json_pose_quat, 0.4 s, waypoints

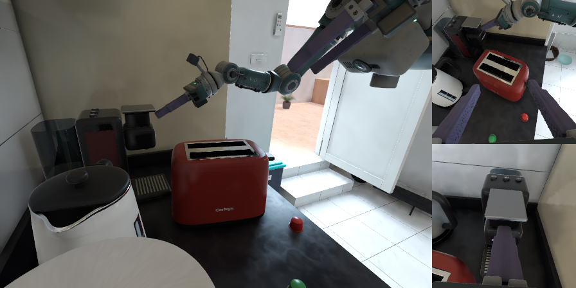R 546 -293 238, 88 -2 -48, -2 -100 0, 0. L 340 7 378, 29 -66 -69, -93 -36 -5, 80. Camera 643 300 383, -38 -85 -37, -91 40 3
{"right": {"position": [0.546, -0.293, 0.238], "rotation": [0.007, 0.861, -0.009, 0.509], "gripper": 0.000}, "left": {"position": [0.340, 0.007, 0.378], "rotation": [0.203, 0.754, -0.528, 0.334], "gripper": 0.080}}

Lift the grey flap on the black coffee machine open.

{"right": {"position": [0.556, -0.293, 0.266]}, "left": {"position": [0.339, 0.007, 0.378]}}
